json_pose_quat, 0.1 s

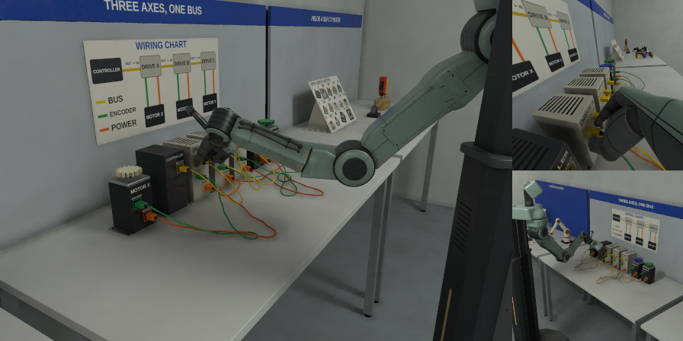R 403 668 145, 39 56 -73, 82 -57 0, 11, tips 17 35 147, 21 77 150, 8 53 79, -14 50 72. Base. Camera -804 575 521, 94 -6 -32, -6 -100 0
{"arm": {"position": [0.403, 0.668, 0.145], "rotation": [0.170, -0.825, -0.429, -0.326], "gripper": 0.011, "thumb": [0.017, 0.035, 0.147], "index": [0.021, 0.077, 0.150], "middle": [0.008, 0.053, 0.079], "ring": [-0.014, 0.050, 0.072]}, "base": [0.000, 0.000, 0.000]}

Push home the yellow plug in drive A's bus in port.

{"arm": {"position": [0.402, 0.666, 0.147], "gripper": 0.012, "thumb": [0.020, 0.034, 0.148], "index": [0.020, 0.078, 0.150], "middle": [0.007, 0.052, 0.087], "ring": [-0.014, 0.049, 0.078]}}
